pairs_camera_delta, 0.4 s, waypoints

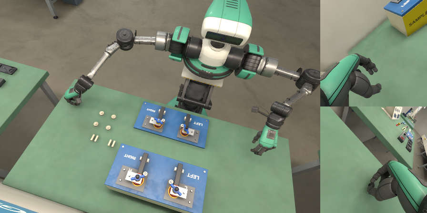R -507 -17 1108, -9 52 85, -100 -5 -7, 3, tips 15 34 124, 16 59 126, 6 44 68, -10 40 60, -21 40 55. L 464 194 912, -9 53 85, 27 -80 53, 32, tips 15 -23 124, 24 -70 126, 6 -70 126, -10 -40 66, -21 -39 60. Base. Camera 990, 8 -52 -85

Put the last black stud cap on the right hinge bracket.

R: position x=+44 y=-9 z=-33 rotation rx=+0.2 ry=-1.5 rz=-2.3 grip=-3 thumb thumb_x=+1 thumb_y=+5 thumb_z=-1 index index_x=+1 index_y=-6 index_z=-1 middle middle_x=+0 middle_y=+0 middle_z=-1 ring ring_x=+0 ring_y=+2 ring_z=-1 little little_x=+0 little_y=+0 little_z=-1 | L: position x=+0 y=+0 z=+0 grip=-1 thumb thumb_x=+0 thumb_y=+1 thumb_z=+0 index index_x=+0 index_y=+1 index_z=+0 middle middle_x=+0 middle_y=+1 middle_z=+0 ring ring_x=+0 ring_y=+0 ring_z=+0 little little_x=+0 little_y=+0 little_z=+0 | base forward=+0 left=+0 turn_left=+0.0
